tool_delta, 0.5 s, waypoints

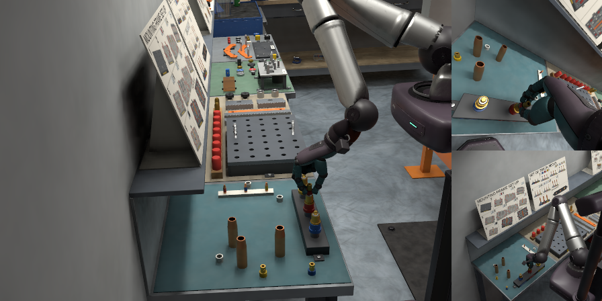R 179 644 1052, -1 100 -1, -94 0 34, 9, tips 16 33 124, 24 56 125, 7 58 126, -10 41 56, -22 42 51. Base. Camera 753, -3 45 89, 100 6 0

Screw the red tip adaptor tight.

R501496501499499636491t502517494i498493497m499490495r500502499l500500500 B500500500
